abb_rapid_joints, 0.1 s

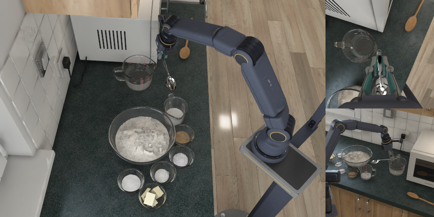R joints -24 29 -20 83 0 52 34, 637 57 195, 31 -13 -94, -43 -90 -2, 11. Camera -53 741 1182, 41 -42 -81, -68 -74 4
MoveAbsJ [-24.4,29.4,-20.0,82.8,-0.3,52.3,33.9], vmax, fine, tool0;
g_MoveTo 11.1;

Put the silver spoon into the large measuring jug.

MoveAbsJ [-24.5,33.4,-19.5,75.2,-2.3,48.5,31.6], vmax, fine, tool0;
g_MoveTo 0.0;
